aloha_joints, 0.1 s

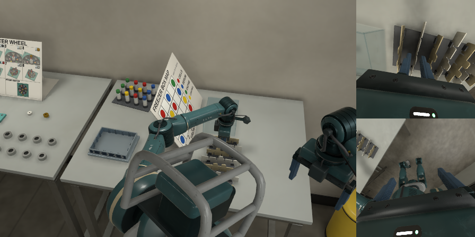R joints 135 33 -83 94 -46 115 -106, 328 -128 447, 0 0 -100, 0 -100 0, 110. L joints 76 38 -77 54 -102 88 -41, 595 351 42, 0 1 -100, -83 -56 0, 24. Torso joints 408. Base. Camera -228 -261 1122, 50 54 -68, 72 -69 -2
[1.334, 0.666, -1.342, 0.935, -1.776, 1.528, -0.720, 0.22, 2.351, 0.573, -1.445, 1.644, -0.811, 2.007, -1.849, 1.00, 0.408, 0.000, 0.000, 0.000]

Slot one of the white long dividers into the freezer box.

[1.334, 0.666, -1.342, 0.935, -1.776, 1.528, -0.720, 0.00, 2.351, 0.573, -1.445, 1.644, -0.811, 2.007, -1.849, 1.00, 0.408, 0.000, 0.000, 0.000]
